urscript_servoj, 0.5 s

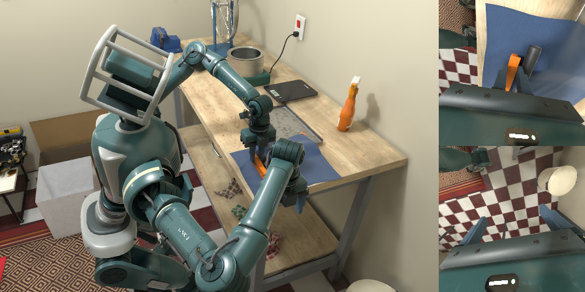R joints 135 77 -108 117 -69 109 -48, 338 -353 975, 0 0 -100, 100 -1 0, 110. L joints 128 0 -117 85 -47 72 -21, 416 -54 916, 0 1 -100, 100 0 0, 19. Torso joints 245. Base. Camera 0 -842 1647, 26 75 -61, 94 -34 -1
servoj([2.3648, 1.3481, -1.8803, 2.0421, -1.1994, 1.9035, -0.8292]) # right
rq_move(0) # right
servoj([2.2355, -0.0047, -2.0432, 1.4881, -0.8243, 1.2651, -0.3692]) # left
rq_move(211) # left
set_torso([0.245])
set_base([0.000, 0.000, 0.0000])

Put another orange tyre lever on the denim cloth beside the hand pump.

servoj([2.2235, -0.0005, -2.0511, 1.5056, -0.8395, 1.2366, -0.3600]) # left
rq_move(218) # left
